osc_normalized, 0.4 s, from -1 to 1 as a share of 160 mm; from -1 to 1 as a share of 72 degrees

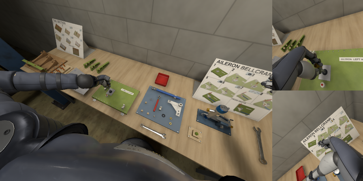R 461 -384 359, 58 69 -43, 63 -72 -29, 96, tips 15 -12 123, 21 106 124, 4 106 125, -13 107 122, -28 104 102. L 437 325 91, 9 -19 -98, -94 -35 -2, 1, tips 15 -38 124, 23 -52 125, 5 -57 125, -10 -43 56, -22 -42 51. Base. Head 17 56. Camera 118 20 613, 54 16 -83, 29 -96 0

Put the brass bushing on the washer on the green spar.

[0.000, 0.000, 0.000, 0.000, 0.000, 0.000, -1.00, 0.000, 0.000, 0.000, 0.000, 0.000, 0.000, 0.000, 0.000, 0.000, 0.000, 0.000, 0.000, 0.000, 0.000, 0.000, 0.001, -0.010, -0.015, 0.000, 0.000, 0.000, 1.00, 0.000, 0.000, 0.000, 0.000, 0.000, 0.000, 0.000, 0.000, 0.000, 0.000, 0.000, 0.000, 0.000, 0.000, 0.000, 0.000, 0.000, 0.000, 0.000, 0.000]
